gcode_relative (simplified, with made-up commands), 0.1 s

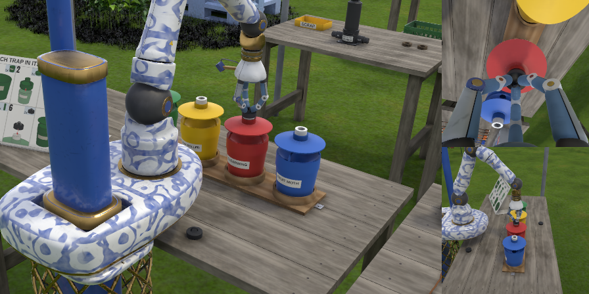R 439 -40 241, 0 0 -100, 98 -18 0, 11, tips 0 -15 143, 11 7 143, -11 7 143. Base. Camera -883 -861 875, 74 51 -44, 58 -81 4

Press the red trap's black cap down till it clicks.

G91 G1 X0.1 Y0.0 Z4.5 A0.0 B0.0 C0.0 S22.8
M100 (thumb) 0.0 -5.4 1.0
M100 (index) 5.7 3.2 1.5
M100 (middle) -5.7 3.4 1.5
